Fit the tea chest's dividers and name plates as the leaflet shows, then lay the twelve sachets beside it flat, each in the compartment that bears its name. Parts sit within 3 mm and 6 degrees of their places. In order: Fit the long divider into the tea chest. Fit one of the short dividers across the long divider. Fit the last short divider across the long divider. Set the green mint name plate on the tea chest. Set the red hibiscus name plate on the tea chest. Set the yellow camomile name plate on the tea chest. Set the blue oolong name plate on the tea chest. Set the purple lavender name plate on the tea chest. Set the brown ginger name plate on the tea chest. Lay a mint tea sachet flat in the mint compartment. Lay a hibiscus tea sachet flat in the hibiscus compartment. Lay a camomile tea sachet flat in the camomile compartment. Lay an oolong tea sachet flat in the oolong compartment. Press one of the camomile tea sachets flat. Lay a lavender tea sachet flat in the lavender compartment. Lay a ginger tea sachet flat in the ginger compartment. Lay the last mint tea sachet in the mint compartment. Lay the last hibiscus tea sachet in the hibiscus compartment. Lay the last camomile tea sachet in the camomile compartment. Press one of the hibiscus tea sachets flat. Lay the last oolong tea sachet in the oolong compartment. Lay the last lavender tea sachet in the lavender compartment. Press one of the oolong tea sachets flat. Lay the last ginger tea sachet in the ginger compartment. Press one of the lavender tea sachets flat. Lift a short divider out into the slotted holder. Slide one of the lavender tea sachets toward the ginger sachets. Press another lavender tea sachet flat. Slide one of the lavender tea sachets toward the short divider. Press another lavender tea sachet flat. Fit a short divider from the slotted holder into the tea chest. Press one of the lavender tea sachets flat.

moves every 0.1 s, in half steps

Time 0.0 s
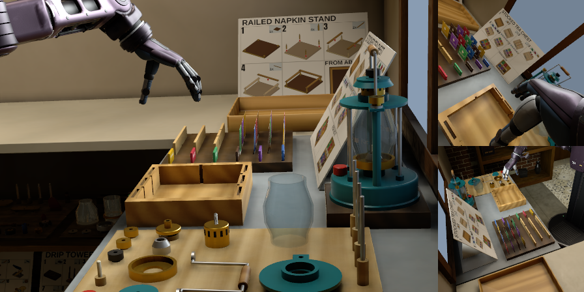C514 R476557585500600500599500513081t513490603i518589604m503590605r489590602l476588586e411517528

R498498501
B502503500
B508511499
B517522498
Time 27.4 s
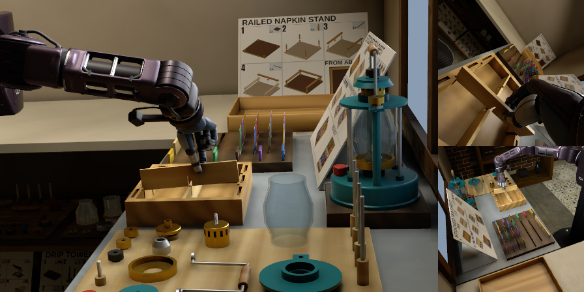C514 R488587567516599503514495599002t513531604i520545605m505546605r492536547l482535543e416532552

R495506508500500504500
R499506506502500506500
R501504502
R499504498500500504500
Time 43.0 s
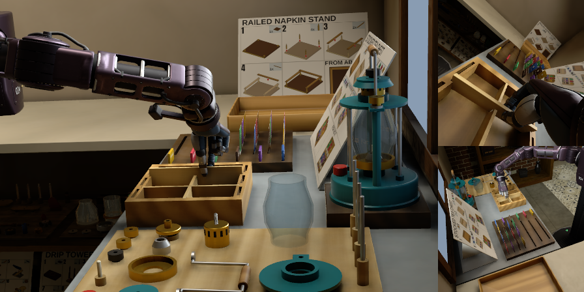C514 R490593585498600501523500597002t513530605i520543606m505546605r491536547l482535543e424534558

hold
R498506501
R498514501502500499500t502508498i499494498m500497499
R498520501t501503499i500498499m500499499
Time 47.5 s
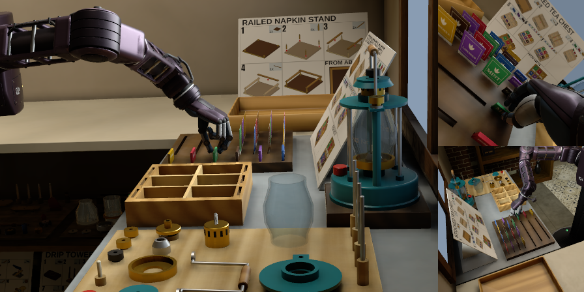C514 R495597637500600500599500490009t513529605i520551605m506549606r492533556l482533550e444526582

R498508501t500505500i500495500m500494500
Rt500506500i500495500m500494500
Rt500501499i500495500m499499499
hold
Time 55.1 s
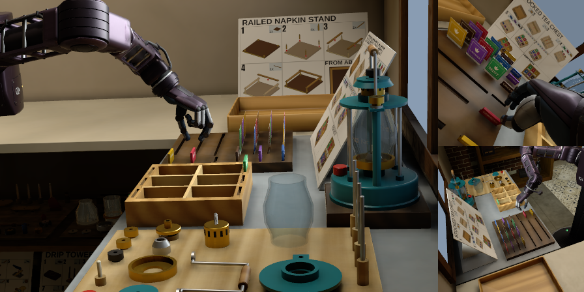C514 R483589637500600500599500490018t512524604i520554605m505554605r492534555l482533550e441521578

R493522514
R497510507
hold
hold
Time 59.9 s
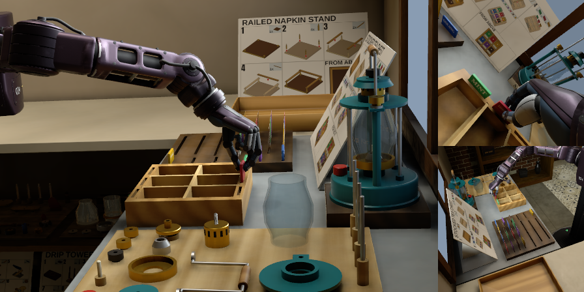C514 R508589574501600490600498497001t513531604i520546605m505544605r491535548l482535544e423527557

R498510497513500499500
R500512496511500498500
R498510497
R497506499
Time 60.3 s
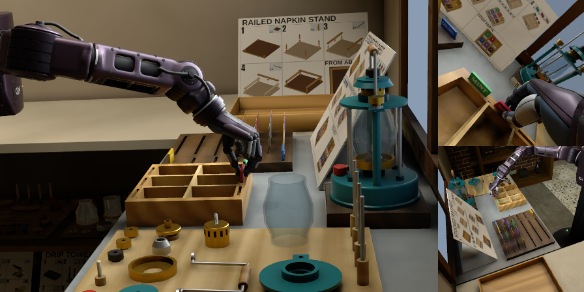C514 R508591573502600496600498497001t513531604i520546605m505544605r491535548l482535544e422529556

hold
Rt499508498i499497499
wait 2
Rt500504499i500498500m500498499
Rt501500500i501500500m500499500
Rt500498500i500502500m500502500
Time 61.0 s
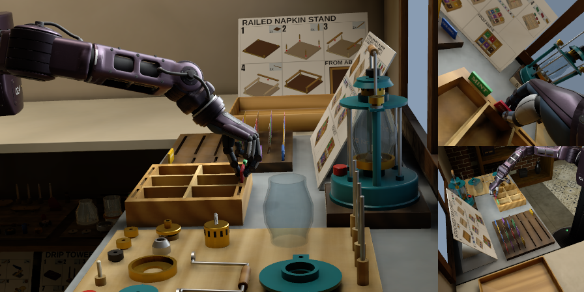C514 R508591573502600496600498497002t513531605i520546606m505545605r491535548l482535544e422529556

Rt500496500i500504500m500504500
R499498503t500493500i501508500m500510500r500500502l500500501
Ri500507500m500509500r500500503l500498502
Rt500496500m500506500r500500503l500499502
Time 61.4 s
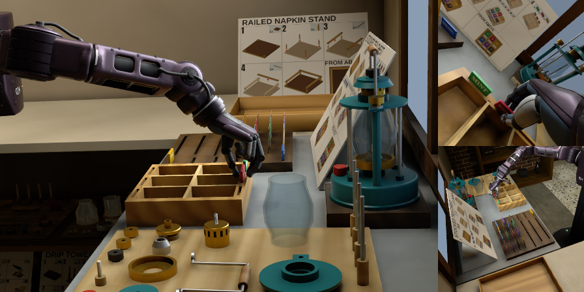C514 R508592573502600496600498497016t513525605i521553605m505553605r491535550l481534545e422529556

Rr500500503l501498503
hold
Rl501499502
Rr500500502
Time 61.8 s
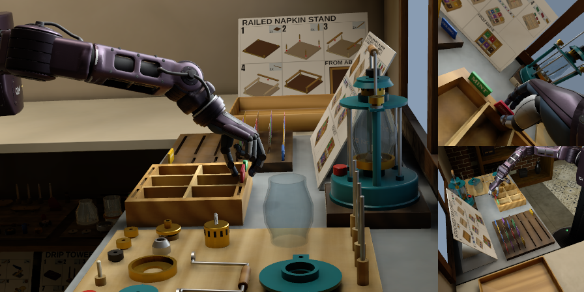C514 R508591573502600496600498497019t513524605i520555605m505555605r491535553l482532548e422529556

Rl500500501
Rl500500501
R498496501t500501500r500499501l500500501
R498484501
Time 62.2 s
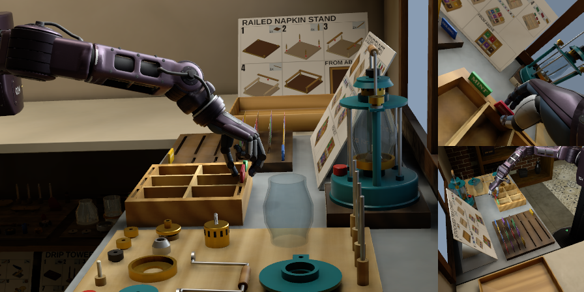C514 R508591573502600496600498497019t513523605i520555605m505555605r491535555l482532549e422529556

R497466502
R491448515
R477436538503500501500e486474493
R461444565504502502500
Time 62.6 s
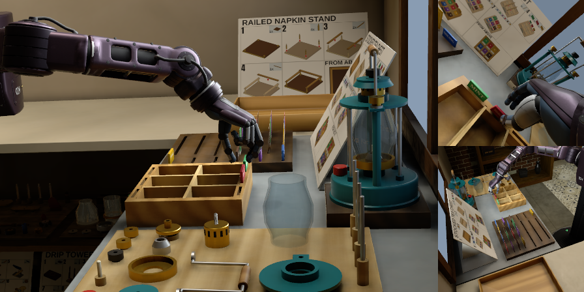C514 R507583576502600497600498497018t513524605i520555605m505555605r491534555l482532549e420526555

R448464588506502501500
R440488603506504501500
R437502609507504500500
R438510611507504500500e515492512
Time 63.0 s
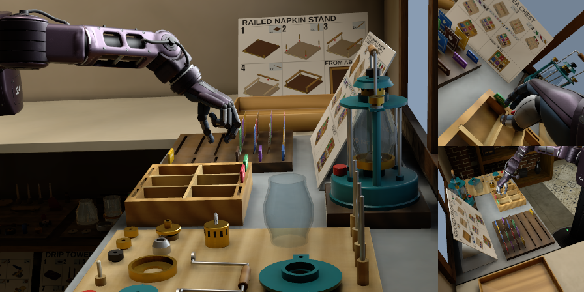C514 R496579594502600500600498494018t513524605i520555605m505555605r491534555l482532549e419524554

R440512610507502503500
R437514609507502503500
R437514609507502503500
R440516606507504500500
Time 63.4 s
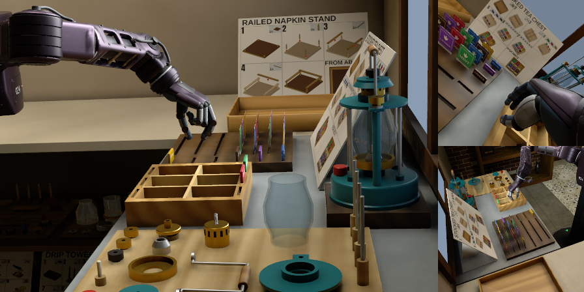C514 R485582614501600504600499493018t513524605i520555605m505555605r491534555l482532549e424523558

R441518604508504502500e549498542
R444522601e552498547
R448528593506502501500e554502554
R458534575506502501500e546508553
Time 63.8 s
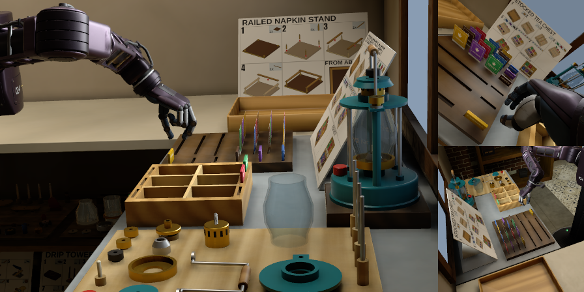C514 R474586633501600508600500491018t513524605i520555605m505555605r491534555l482532549e434523568

R471538552e536504546
R482530528e522500531
R491516513e511498517
hold
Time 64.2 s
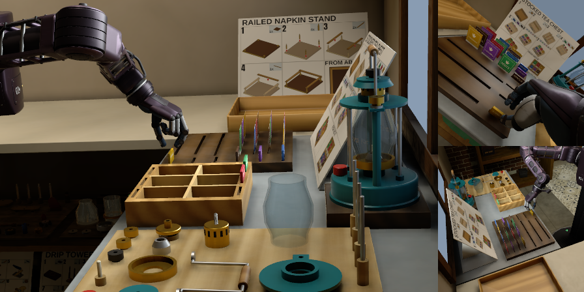C514 R470592640500600510599501490018t513524605i520555605m505555605r491534555l482532549e439523574

hold
hold
hold
R498512501
R500524500t500506500i500495500m500495500
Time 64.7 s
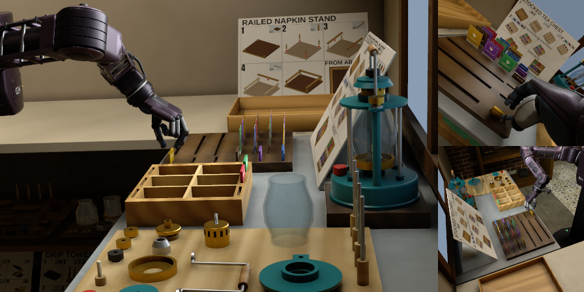C514 R470593640500600510599501490018t513524605i520555605m505555605r491534555l482532549e439524575

R500532500
R500530500502502499500t500506500i500495500m500495500
R498520501t500506500i500495500m500494500
Rt500506500i500495500m500495500
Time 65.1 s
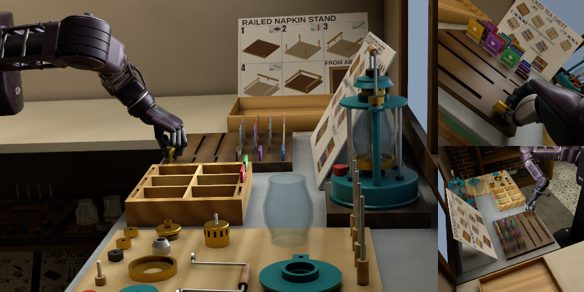C514 R470598639501599511599501489004t513532605i520548606m505548606r491534555l482532549e440528575

Rt500506500i500494500m500494500
Rt500503499i500496500m500499499
Rt500508497i499497499m500497498l500501500
R498498501t501511496i499497498m500496498r500500498l501501498
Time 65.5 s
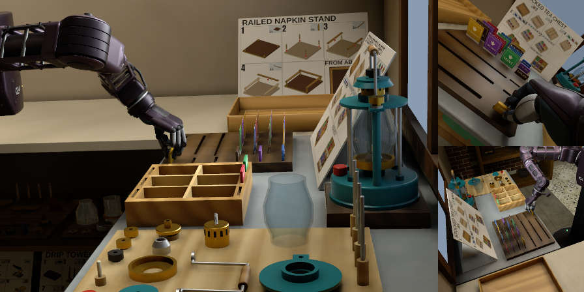C514 R470598639501599511599500489002t513532605i520546606m505547606r491534555l482533549e440528575

R498484501m500496498
R501468497r500500498
R510456475t501509497r500500498l500500498e475468473
R521456448497500499500
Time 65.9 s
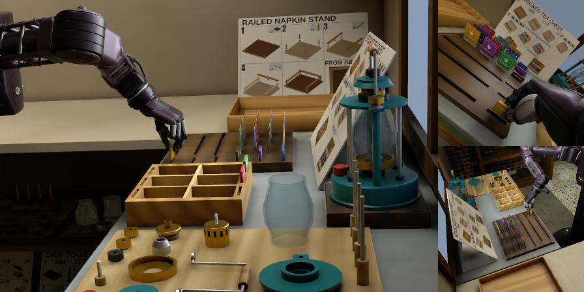C514 R471592637501599511599500489001t513533605i520547606m505547606r492534552l482533547e438525573

R533460419i499496498r500500498l500500498
R540466403496500500500
R543470396r500500498l500501498
R543472396496500500500e438500447
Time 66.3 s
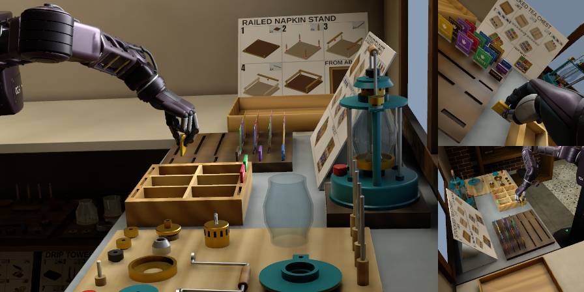C514 R478587621500600509599500489001t513533605i520547605m505547606r492534551l482533545e427522561

R544474395e438506452
R545476393494502499500r500501498e445516459
R545476393e452518467
R545476393
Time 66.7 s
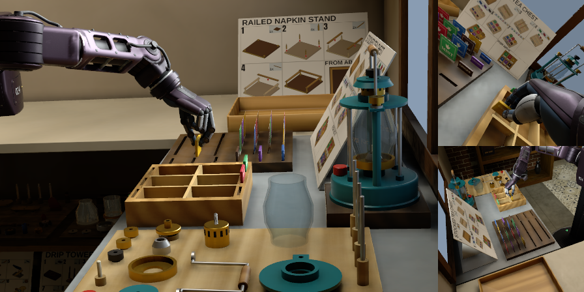C514 R488581598501600506599500488001t513533605i520547605m505547606r492535548l482534544e416524553

R544474395497500499500
R544476395496500500500
R544476395494500499500
R544480395494502499500
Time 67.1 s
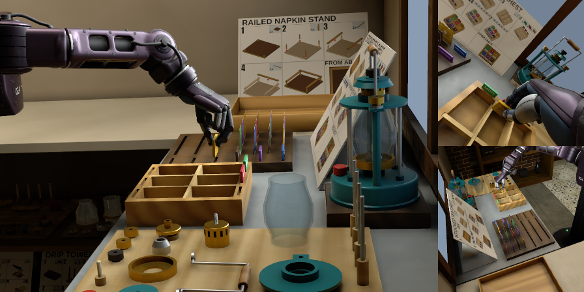C514 R496578580500600505599500489001t513533605i520547605m505547606r492535548l482534544e412526550

R542488399e508494505
R540500403496500500500
R536520415496500500500
R529538431
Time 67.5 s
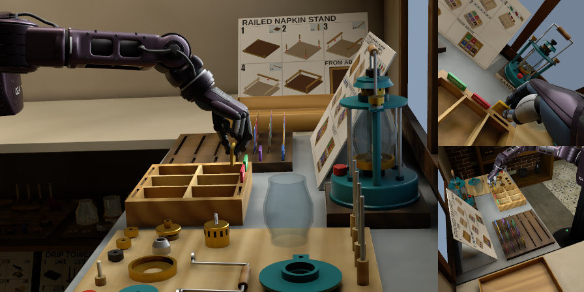C514 R504578562500600503599500488001t513533605i520547605m505547606r492535548l482534544e414525551

R518548458
R508546478
R501528494
hold
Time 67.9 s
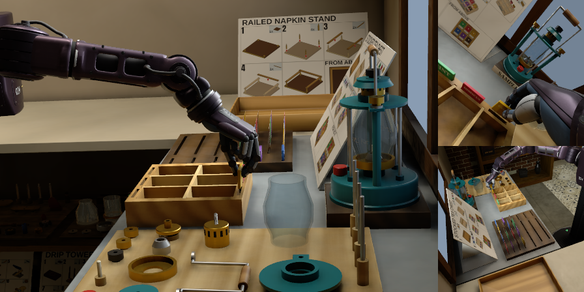C514 R506586555500600502599500488001t513533605i520547605m505547606r492535548l482534544e417528553

R499500503499500498500
hold
hold
R492502503493500497500
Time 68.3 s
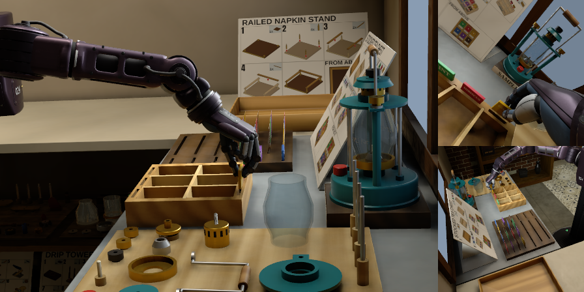C514 R506586555501600502599500488001t513533605i520547605m505547606r492535548l482534544e417528553

R491506504490500495500
R491508504
R495506503
R497506502499500498500
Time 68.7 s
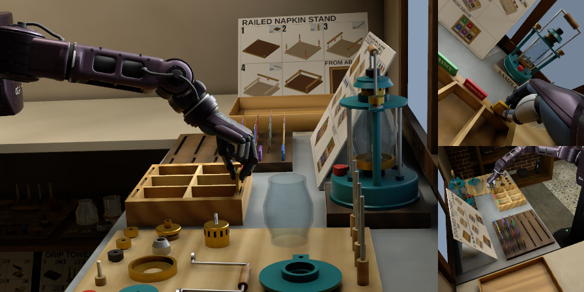C514 R505588556503600497599497488001t513533605i520547605m505547606r492535548l482534544e416529552

R499506503
R499506503
R502504506
R499502506504500500500
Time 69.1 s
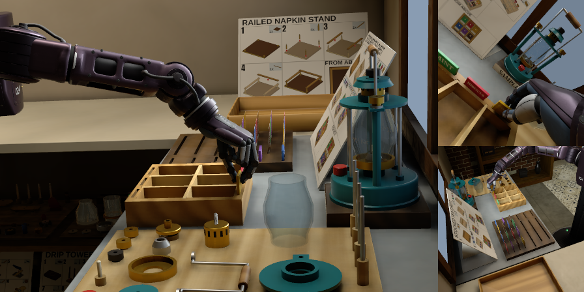C514 R506589556503600497599496488001t513533605i520547605m505547606r492535548l482534544e416529552

R496502505509500499500
R496506500512500500500
R498510497513500499500
R500512496
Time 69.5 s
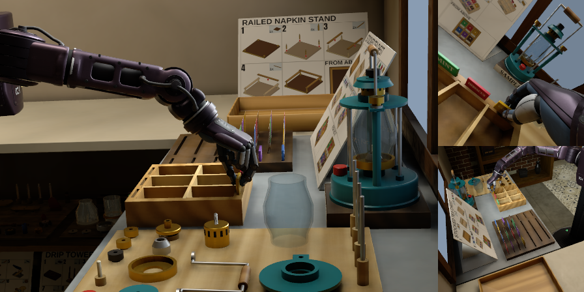C514 R505591556504600505599497488001t513533605i520547605m505547606r492535548l482534544e416530552

R499512498t502509497i499496499m499495498r500501500
R498506501
hold
hold
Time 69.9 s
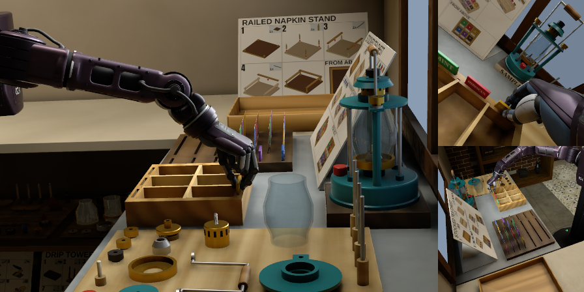C514 R505592555504600506599497488001t513534605i520547605m505547606r492536548l482534544e416531552

hold
Rt501504499i499498500m500497499
Rt500499500i500499500m500499500
Rt500498500i500502500m500502500
Rt500496500i500504500m500504500
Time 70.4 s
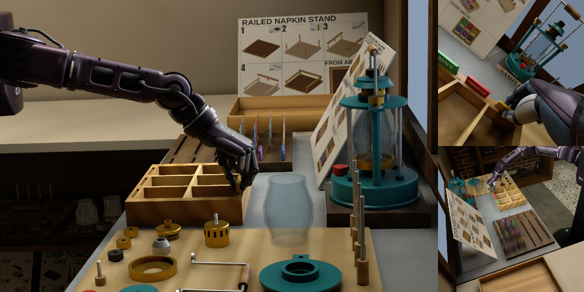C514 R505592555504600505599497488004t513531605i520548606m505548606r492536548l482534544e416531552

R499496503t500491499i501511500m500509499r500500501l500500501
R499490503i500507500r500498503l500499503
R499472503t500495500i500503500m500504500r500499502
R500458507r500497503l500500503
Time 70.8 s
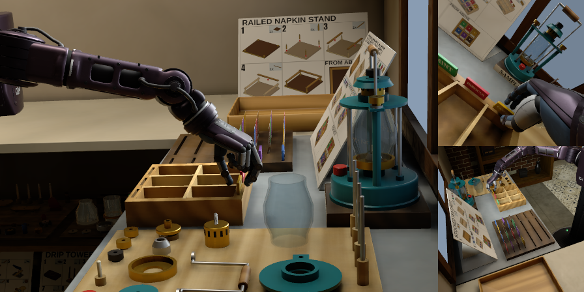C514 R505589555504600505599497488019t513524605i520555606m505556605r492534551l482533547e415531552

R509450537r500498503l500500502
R522454571502500499500e522472516
R534470602503498501500l500500501
R538488614r500501502l501499502
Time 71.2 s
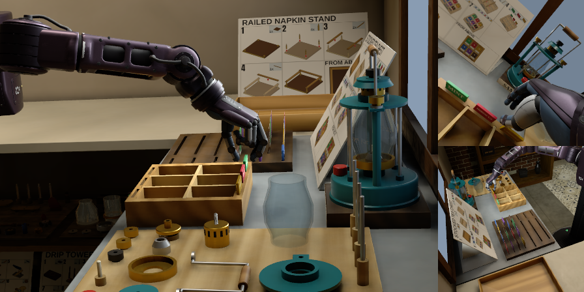C514 R510582569504600507599497488019t513524605i520555606m505555606r492532554l482533549e419526554

R540504622
R540508622501500502500
R540510622503500501500e563490561
R540510622503498501500e563490569
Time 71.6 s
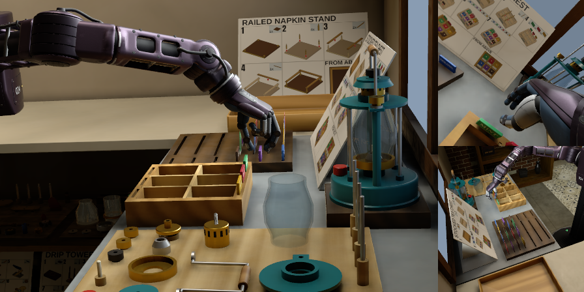C514 R518584591503600508599498488019t513524605i520555606m505555606r492533555l482532550e431524564

R540508622503498501500
R540508622
R541510619503500501500
R538512614
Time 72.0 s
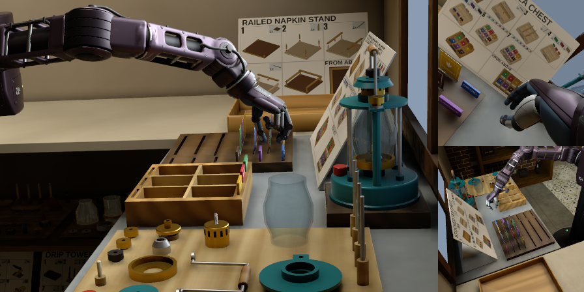C514 R526586614502600509599499489019t513524605i520555606m505555606r492533555l482532550e442525579

R534516609503500501500
R532518601e541518590
R527522578
R517524553500498500500
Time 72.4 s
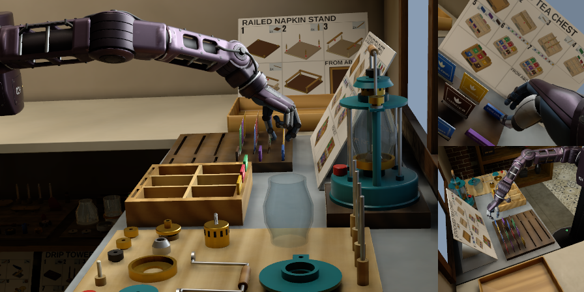C514 R531590631501600510599500489019t513524605i520555606m505555606r492533555l482532550e450528596

R507516526
hold
hold
R497498502
hold
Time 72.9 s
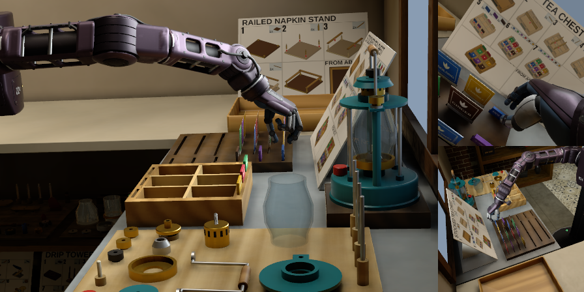C514 R532591633501599510600500490019t513524605i520555606m505555606r492533555l482532550e451530599

R498506501
R498518501500502500500
R498528501t500507500i500493500m501495500
R498532501
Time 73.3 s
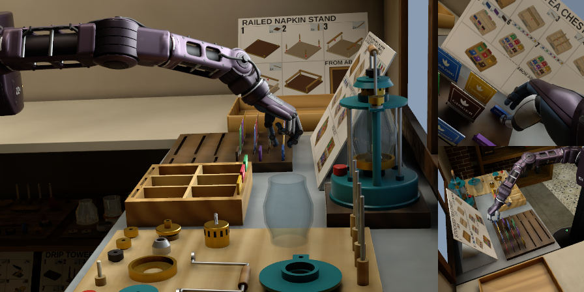C514 R532594633501599510599500489017t513525605i520554606m505554606r492533555l482532550e451532599

R498524501499500498500i500493500m500494500
R498514501t500506499i499492499m500494499
Rt500506499m500494499
Rt500504500m500495500
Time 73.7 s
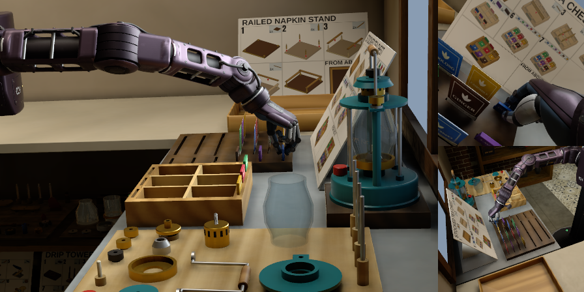C514 R532598633501599510599500489003t513531605i520546606m505547605r492533555l482532550e451534600

Rt500501499i500497499m500499500
Rt500506498i499496499m500499499l500500499
R498490501t501510496i499495498m500498498r500500498l500500498
R498472501
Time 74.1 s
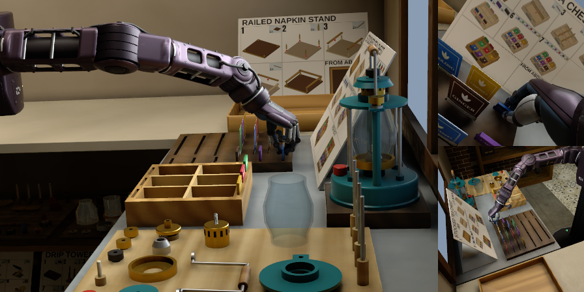C514 R532598633501600510599500489002t513531605i520545606m506546605r492533555l482532549e451534600

R485452495i499494498m499497499r500500497l501500498
R465438487l501500498e482444454
R439440472498500501500m499496498r500500498
R414450458
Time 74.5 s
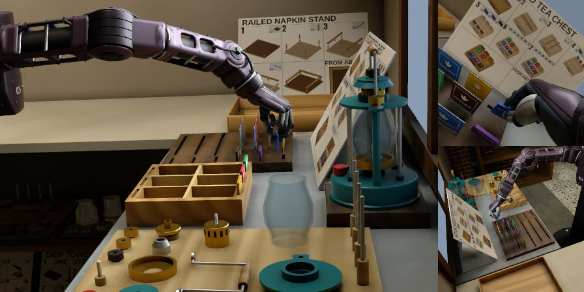C514 R527588630502600510599499489001t512532604i521544606m505547605r492533552l483533547e449525592

R395468448496502500500r500500498l500500498
R389482446496502500500
R387492447
R386498445497500502500
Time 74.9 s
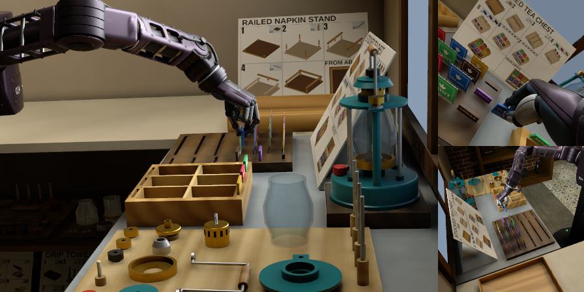C514 R508583620502600507599499488001t512532604i521544606m505546605r492533550l483533545e438519574

R385498443495500503500i498495498r500501499l500501499
R386498445495500503500
R389496446495500503500
R390498447
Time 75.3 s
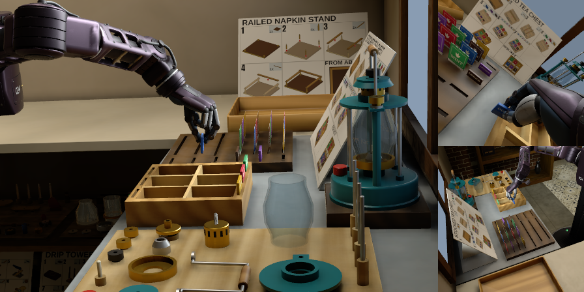C514 R487583609501600505599499488001t512532604i520544606m505546605r492534549l482534544e423521558

R394502447497500502500r499501499l500501499
R398506449496500500500
R414514458
R436520470497500502500
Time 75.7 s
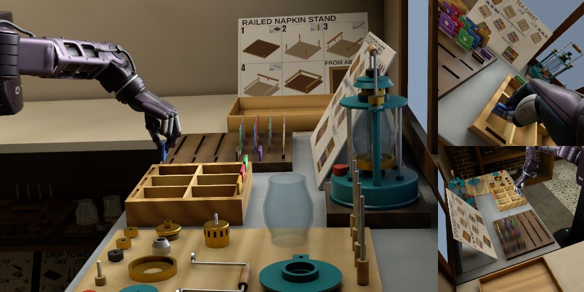C514 R470583600502600503599499488001t512532604i520544606m505546605r491535548l482534544e405529546

R461520484
R484512494
hold
hold
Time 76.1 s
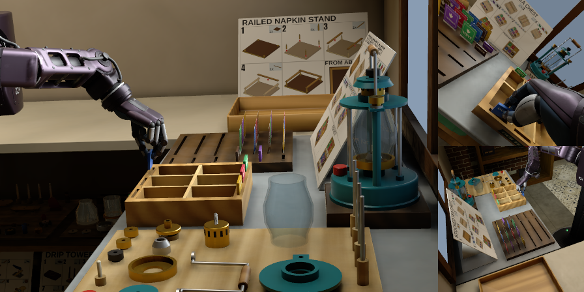C514 R463586597501600502599499488001t512532604i520544606m505546605r491535548l482535544e400531544

hold
hold
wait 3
R498500504499512491500
R496500505499522484500
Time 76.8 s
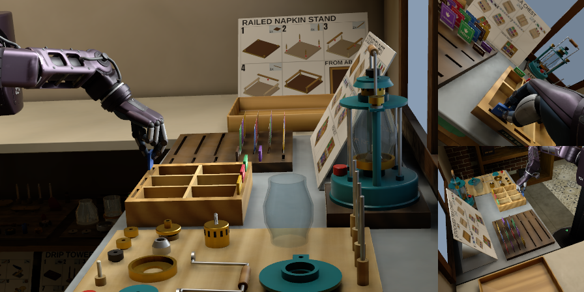C514 R463587597504600501599497484001t512532604i520544606m505546605r491535548l482535544e400531545

R496504505500518486500
R498506504t502508498i498494498r500501500
R501508502
R501508502
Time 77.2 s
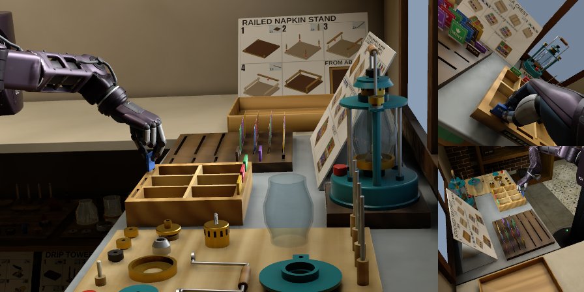C514 R463588597508600501597492478001t512531605i520544606m505546605r491535548l482535543e401532545

R502506503
R500504504500502500500
R499504506504502500500
R496504505507500500500
